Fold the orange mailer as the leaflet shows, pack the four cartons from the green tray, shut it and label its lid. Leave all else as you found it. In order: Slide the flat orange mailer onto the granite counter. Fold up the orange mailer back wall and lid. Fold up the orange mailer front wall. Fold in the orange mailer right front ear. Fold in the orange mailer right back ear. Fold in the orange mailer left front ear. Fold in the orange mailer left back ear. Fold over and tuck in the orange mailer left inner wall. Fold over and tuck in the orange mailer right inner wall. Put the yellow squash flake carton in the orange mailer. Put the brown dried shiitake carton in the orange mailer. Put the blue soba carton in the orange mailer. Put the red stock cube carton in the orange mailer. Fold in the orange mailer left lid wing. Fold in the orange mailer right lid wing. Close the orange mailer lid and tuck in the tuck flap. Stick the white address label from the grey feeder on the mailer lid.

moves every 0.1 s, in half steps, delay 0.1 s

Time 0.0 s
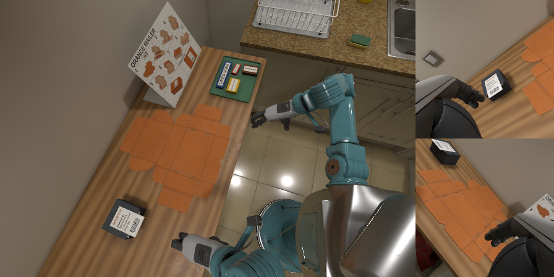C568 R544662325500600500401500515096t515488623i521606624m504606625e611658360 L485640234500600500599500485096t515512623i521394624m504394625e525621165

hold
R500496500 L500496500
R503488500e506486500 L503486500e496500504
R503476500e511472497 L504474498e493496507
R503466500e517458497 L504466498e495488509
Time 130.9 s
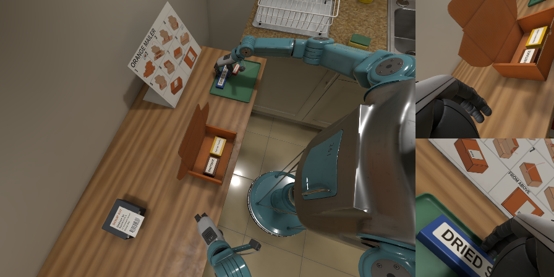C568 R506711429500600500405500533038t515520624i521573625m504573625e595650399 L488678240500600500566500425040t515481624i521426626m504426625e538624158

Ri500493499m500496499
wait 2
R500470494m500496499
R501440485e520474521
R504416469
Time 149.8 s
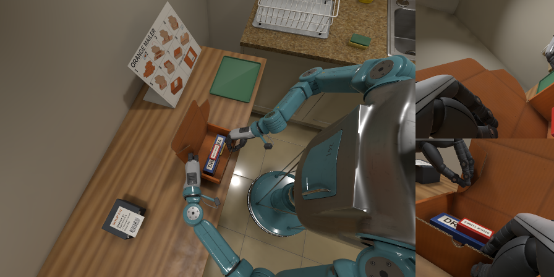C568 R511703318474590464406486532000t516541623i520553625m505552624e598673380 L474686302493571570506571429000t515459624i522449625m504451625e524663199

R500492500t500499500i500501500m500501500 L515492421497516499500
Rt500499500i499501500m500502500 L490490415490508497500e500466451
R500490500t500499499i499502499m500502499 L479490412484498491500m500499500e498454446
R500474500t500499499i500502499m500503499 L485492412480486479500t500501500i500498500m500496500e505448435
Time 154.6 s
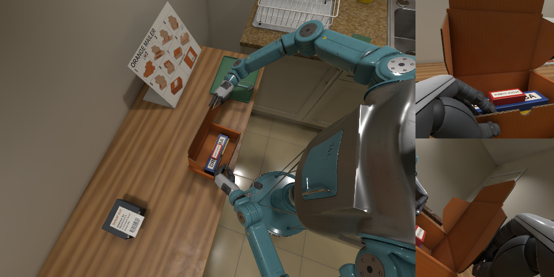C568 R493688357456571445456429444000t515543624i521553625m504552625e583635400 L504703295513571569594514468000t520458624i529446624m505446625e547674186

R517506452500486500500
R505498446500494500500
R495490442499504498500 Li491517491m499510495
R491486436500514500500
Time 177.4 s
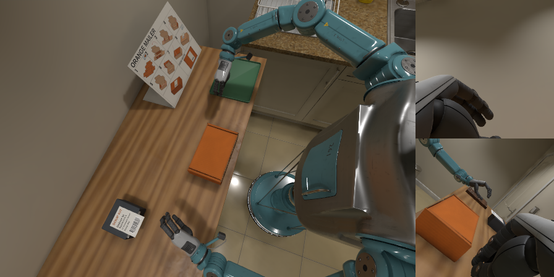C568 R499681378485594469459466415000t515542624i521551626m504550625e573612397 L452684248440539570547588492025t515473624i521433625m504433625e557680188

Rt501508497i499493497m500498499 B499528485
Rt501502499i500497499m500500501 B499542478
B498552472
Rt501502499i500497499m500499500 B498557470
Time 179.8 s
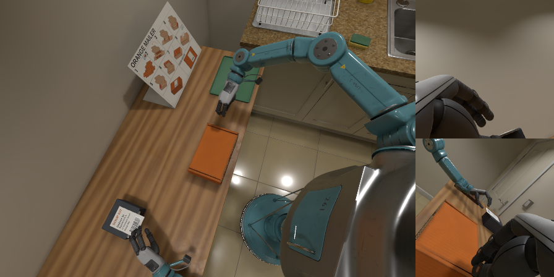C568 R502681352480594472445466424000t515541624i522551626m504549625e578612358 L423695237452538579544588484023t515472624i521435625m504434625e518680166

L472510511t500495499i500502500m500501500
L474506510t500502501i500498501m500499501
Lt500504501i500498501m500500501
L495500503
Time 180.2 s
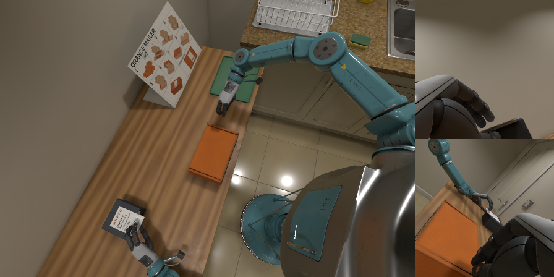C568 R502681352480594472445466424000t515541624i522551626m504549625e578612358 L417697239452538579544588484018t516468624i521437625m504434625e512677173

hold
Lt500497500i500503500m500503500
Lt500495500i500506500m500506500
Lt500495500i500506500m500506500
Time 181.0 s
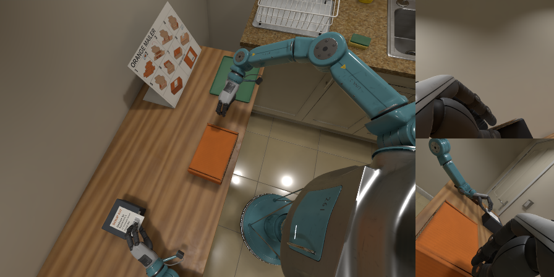C568 R502681352480594472445466424000t515541624i522551626m504549625e578612358 L417697239452539579544588483007t516464624i521445626m504441627e511677174

Lt499496500
Lt500495500i500501500
Rt500504499 Lt500495500
Lt501494498i499506498m500503499
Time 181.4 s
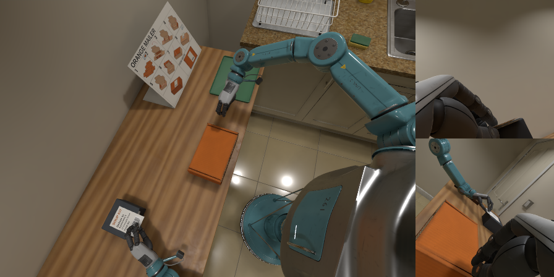C568 R502681351480594472445466424000t515541624i522551626m504549625e578612358 L417697239452539579544588483002t515461625i521447626m504440625e511677174

Lt501488495i499511496m500505498
Lt502482492i499515494m501508497
Lt502484493
L500504500500500500500t502484493i498515494m500508497
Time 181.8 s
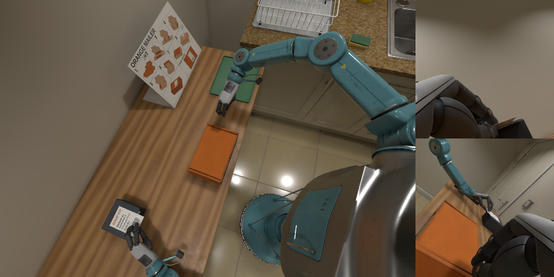C568 R502681352480594472445466424000t515542624i522551626m504549625e578612358 L417697239452538579544588484000t515458624i523448626m504442625e511677174

Lm500507497e493492488
Le487486475
L502504499t502483493e484484475
Le485482476
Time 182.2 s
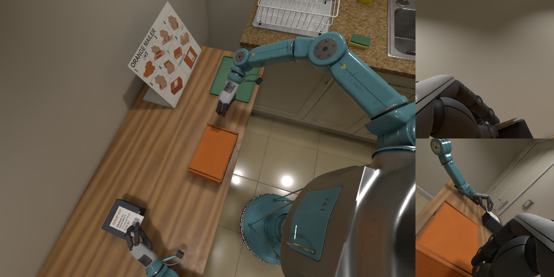C568 R502681351480594472445466424000t515542624i522551626m504549625e578612358 L417697239452538579543589484000t515458624i525449626m504442625e509676172

Le484482479
Le482482480
Le481480483
Le480478484
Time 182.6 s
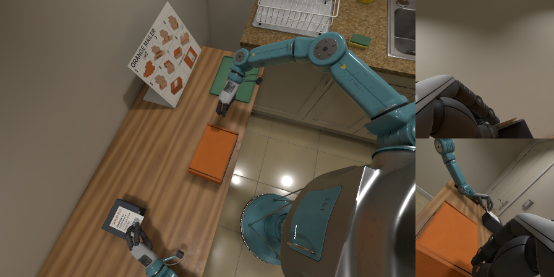C568 R502681352480594472445466424000t515542624i522551626m504549625e578612358 L417697239452538579543589484000t515458624i525449626m504442625e506672168

Le481478486
Le480478488
Le480476488
Lt503483493i495514493e479476491
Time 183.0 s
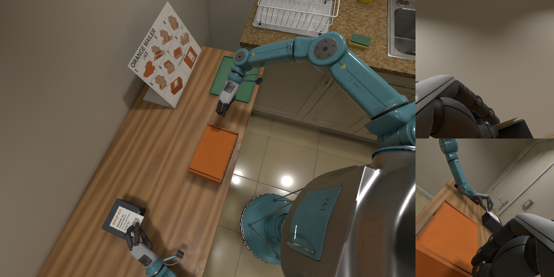C568 R502681352480594472445466424000t515542624i522551626m504549625e578612358 L417696239452538579543589484000t515458624i525449626m504442625e502668165

Le478476494
Le479474495
Le478474498
L507500496e484476488
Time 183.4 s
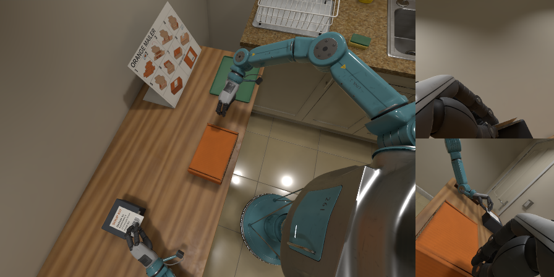C568 R502681352480594472445466424000t515542624i522551626m504549625e578612358 L417696239452538579543589484000t515458624i523449625m504443625e498663164

L518490492e497482465
L532480487e508484448
L539470483
L532458487
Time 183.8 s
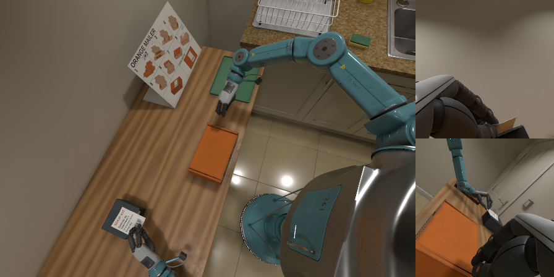C568 R502681351480594472445466424000t515542624i522551626m504549625e578612358 L421694238452538579544588484000t515458624i523450625m504444624e497659158

L523448492t505486494i497512494m500504498
L521438497t505484494i497513494
L528438505t505486494i498511495
L538446523501500502500t505489496i499509496m500503499
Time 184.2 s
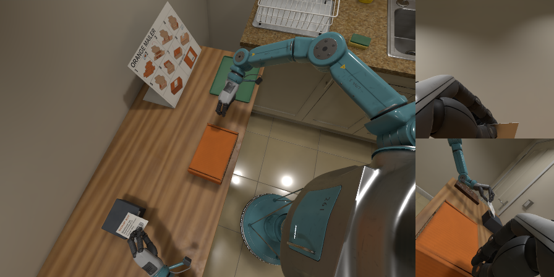C568 R502681352480594472445466424000t515542624i522551626m504549625e578612358 L427683236452539579544588483000t514458624i520450625m504444624e499654148

L550464546502500504500
L562482564503502505500e508520510
L571494575503502505500e506532524
L576498581503502505500e509542534
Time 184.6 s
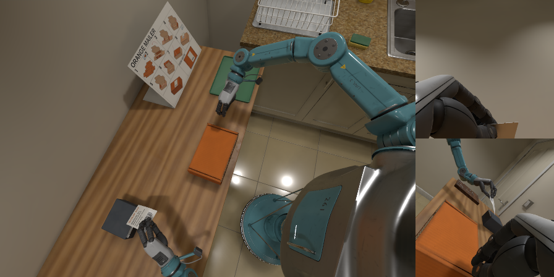C568 R502681352480594472445466424000t515542624i522551626m504549625e578612358 L438676246451537579542590484000t514458623i520449625m504444624e501654145

L578500585e513548541
L577500586503500505500e515548549
L577500586501500506500
L578500585501502506500
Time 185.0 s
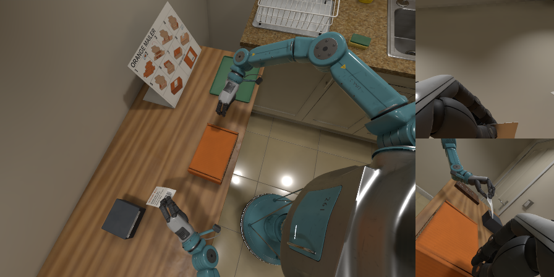C568 R502681352480594472445466424000t515542624i522551626m504549625e578612358 L454676264450533580539591486000t514458623i520449625m504444624e504664153

L577502583
L576502584503500505500
L577500586503500505500e524540573
L578500585501500506500e523534576
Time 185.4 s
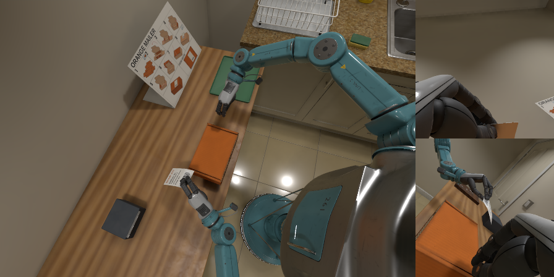C568 R502681351480594472445466424000t515542624i522551626m504549625e578612358 L470676282449530581535593487000t514458623i520449625m504444624e509674167

L577500583501502506500
L577502583
L577500583502502504500e534520582
Rt500503499 L576500584503500505500e528510585
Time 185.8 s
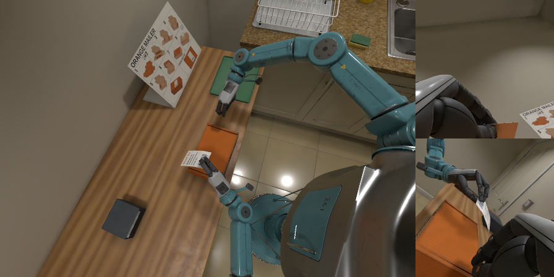C568 R502681352480594472445466424000t515542624i522551626m504549625e578612358 L486676300449528581532594488000t514458623i520449625m504444624e515681183

L574500580503500505500e528504585
L558500564
L532500533
hold
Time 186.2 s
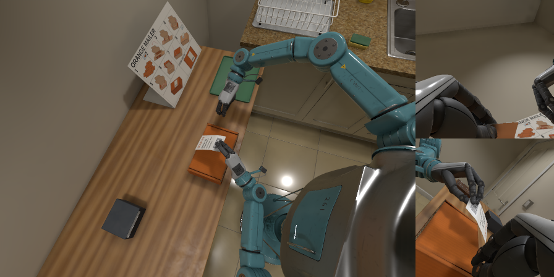C568 R502681352480594472445466424000t515542624i522551626m504549625e578612358 L500676315448525582529595489000t514458623i520449625m504444624e521682200

hold
hold
R482502471e496502497 L500518500511500496500
R465502440502500499500e491502496 L504534498525500491500
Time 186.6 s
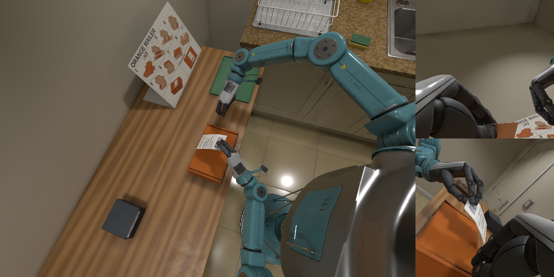C568 R502681351480594472445466424000t515542624i522551626m504549625e578612358 L500676315448525582529595490000t514458623i520449625m504444624e522682201

R456500424504500498500e485504494 L505542497530500488500
R454498425e482506492 L504540495528500489500
R453500427502502499500e474506487 L504536498518500492500
R456504428e467502482 L502534499
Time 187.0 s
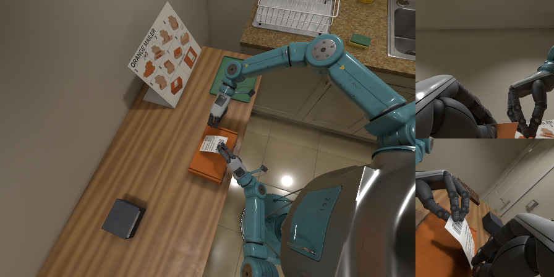C568 R493682336481595474445468423000t515542624i522551626m504549625e575613357 L501684314450512586536593509000t514458623i520449625m504444624e526682206

R462510434502500499500 L502524499500500491500
R469522444 L505518497494500485500t506489496i500510496m500502499
R487542464t501503499 L506514499493500483500
R500558484 L506514499494500485500
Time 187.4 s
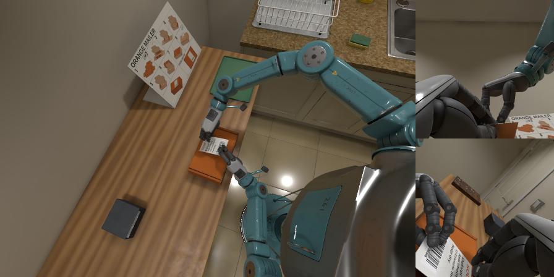C568 R485685323482595475444469423000t515542624i522551626m504549625e568614352 L502689314451516586543590508000t514458624i520449625m504444624e528683207

R505558497 L504512498496500489500
R503548501 L502508499496500493500
R500530500 L500502500498500496500
R502526499502500499500t500506498i499494498m500498499 L500500500t505492497i500508497m500502499
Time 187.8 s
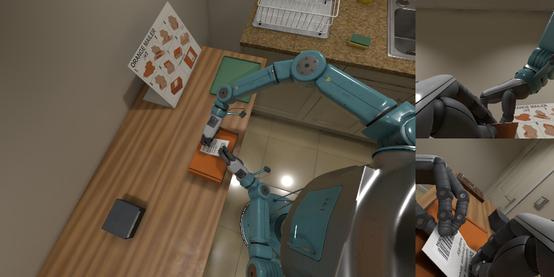C568 R486694322481595474444468423000t515544623i522552626m504549625e566621351 L503691314452522585550587505000t514458624i520449625m504444624e530684205

R499524498t501514494i498487495m501495497 L500496500t502497499i500503499m500501500
Rt502521489i498481491m501492495 L500494500t500501500i500499500m500499500
Rt502520490m501493496 L501494502t500501500m500498500
Ri499481491 L503494501t501502500i499498500m500497500
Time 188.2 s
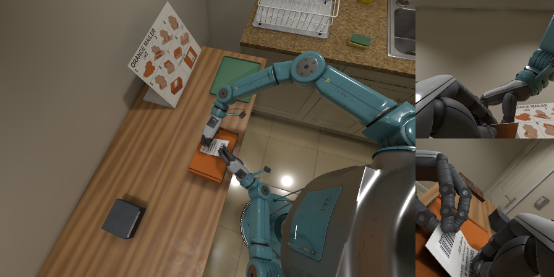C568 R485695322481595475444468423000t515547622i519553626m504548623e566622351 L502690313452522585550587505000t514460624i521448625m504444624e530684205

Lt501502500i500497500m500497500
Rt503520491i501479491 L503496501t502503500i500495500m500496500
L508498498m500499500
L511496496t503502499i500498500m500501500
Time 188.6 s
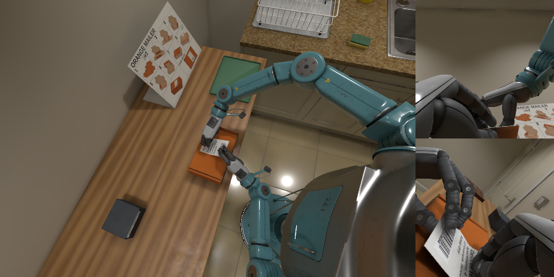C568 R485695322481595475444468423000t515548622i521552626m505548623e566622351 L503690313452522585550587505007t512464624i521445625m504439624e530684205

L517494493
Rt503519491i497481491 L522492490t505497499
L529490482t506495499
L531488478t507494499
